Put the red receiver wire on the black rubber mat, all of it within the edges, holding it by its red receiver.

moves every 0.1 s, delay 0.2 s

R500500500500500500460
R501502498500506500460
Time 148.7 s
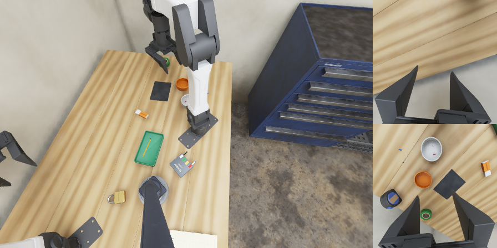C561 R487619386501600498429499429075 L376620275502600498429500429075

R503504495500514500460
R508508488501525500469
R513512483501533501500
R516515478502538502500
R517517475502540501500
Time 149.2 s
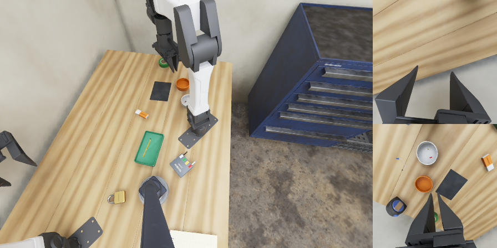C561 R490622382500600498413499451013 L376620275502600498429500429075

R515519475502540501500
R513521477501540501500
R512524480501541501500
R511527483501541501500
R508528487502540502500
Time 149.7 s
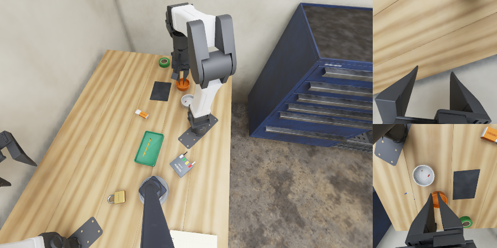C561 R497631371499600501401499514013 L376620275502600498429500429075

R505527490502540502500
R502523494502536501500
R500518497501529501500
R500512500501519501500
hold
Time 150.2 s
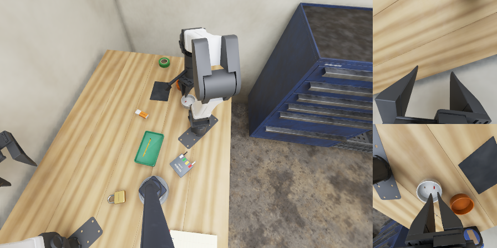C561 R500642367499600504426496567013 L376620275502600498429500429075

hold
R500500500500501500500
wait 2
R501503501
R502507501501501499500
R503512500501501498500
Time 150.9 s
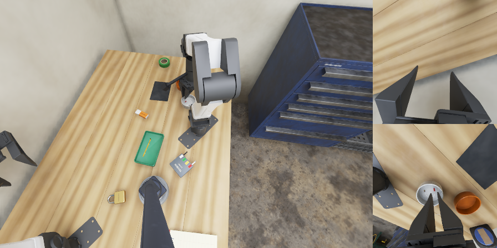C561 R500644367499600505431496573013 L376620275502600498429500429075

R503516500501501498500
R503517500500501498500
R502516500
R501513500
R500510499
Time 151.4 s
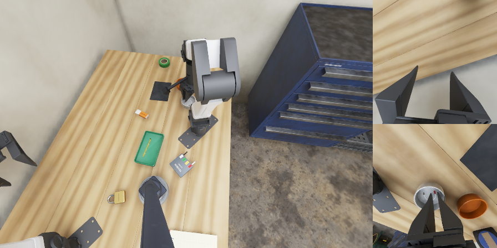C561 R501650367501600506432497573013 L376620275502600498429500429075

R500506500
hold
hold
R500502500500500500497
hold
R500503500500500499497
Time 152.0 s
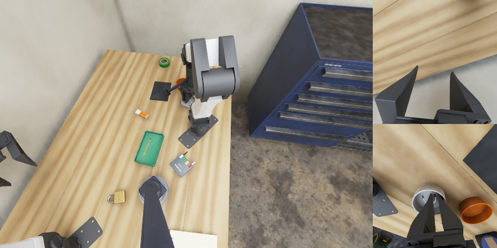C561 R501652367501600506432497573013 L376620275502600498429500429075

hold
R500501500500501500497
R500497500
R500491500
R500479501
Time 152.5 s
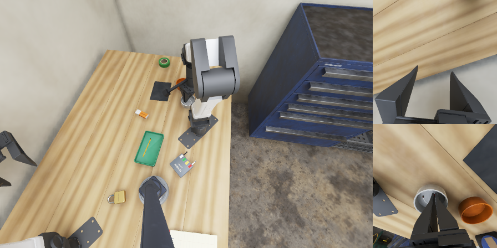C561 R501652367501600506432497573003 L376620275502600498429500429075

R500470502
R500470501501500500507
R500477499
R501487499
hold
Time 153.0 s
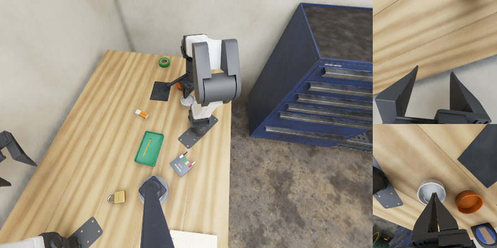C561 R501642367501600506432497573003 L376620275502600498429500429075

R500497501
hold
hold
hold
hold
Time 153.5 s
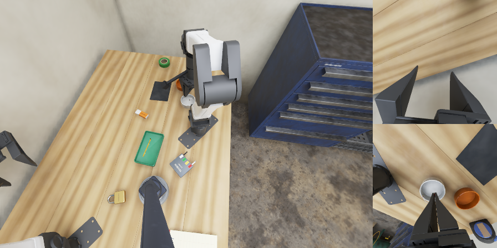C561 R501640367501600505432497573003 L376620275502600498429500429075

hold
hold
R489497507
R477495515
R462495523
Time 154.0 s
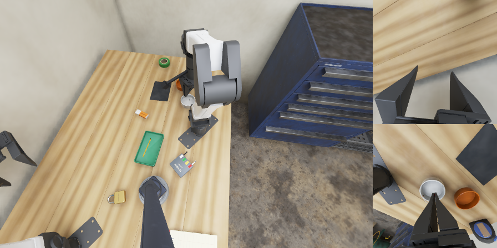C561 R501640367501600505432497573003 L376620275502600498429500429075

R452496527
R446497528
R445500528
R449508526
R455518523
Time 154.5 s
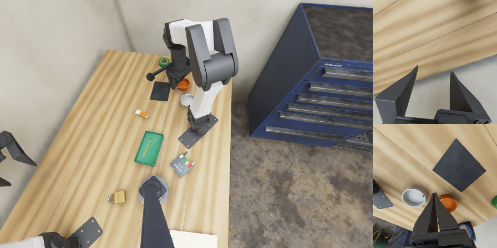C561 R481638378501600506432497574003 L376620275502600498429500429075

R469529516
R483535508
R494530503
R499523500
R501513499
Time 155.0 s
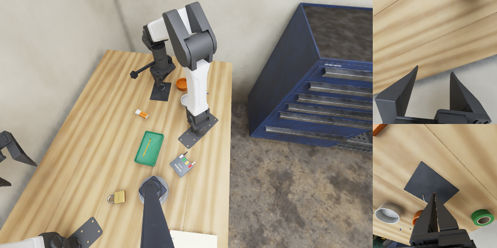C561 R466649386501600506432496574003 L376620275502600498429500429075

hold
hold
R500500500500500500500
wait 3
R500501500500500500517
hold
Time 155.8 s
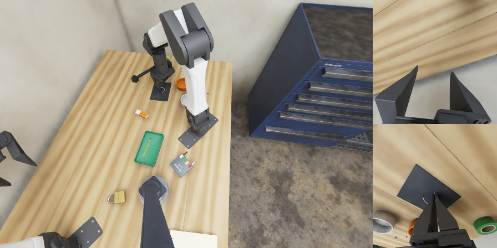C561 R465652386500600506432496574003 L376620275502600498429500429075

hold
hold
R500500502
R500495501501500499500
R500487500
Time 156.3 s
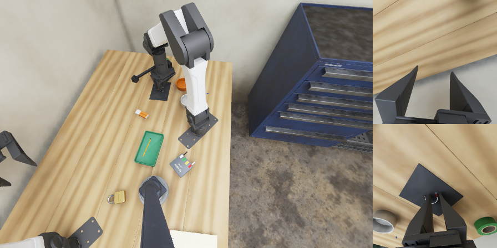C561 R466652386501600505432496574020 L376620275502600498429500429075

R501470501
R500452501
R499445501
R501449502
R502466500
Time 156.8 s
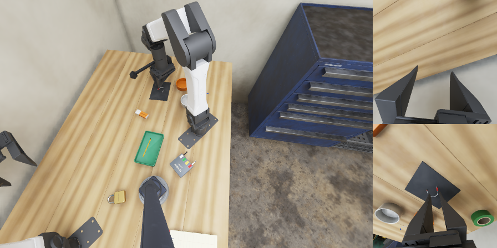C561 R466643386502600505432497574020 L376620275502600498429500429075

hold
hold
hold
hold
hold
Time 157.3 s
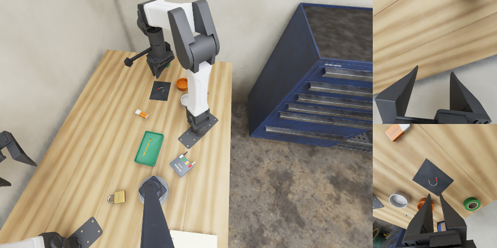C561 R466630386502600505432497574020 L376620275502600498429500429075

hold
hold
hold
hold
hold
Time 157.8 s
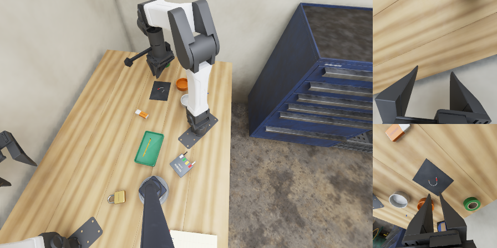C561 R466630386502600505432497574020 L376620275502600498429500429075

hold
hold
hold
hold
hold
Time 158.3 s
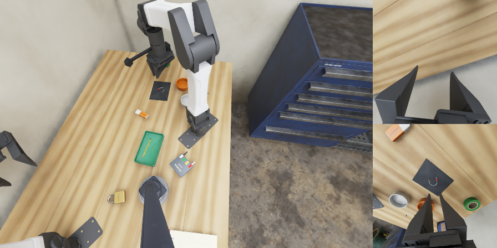C561 R466630386502600505432497574020 L376620275502600498429500429075

done
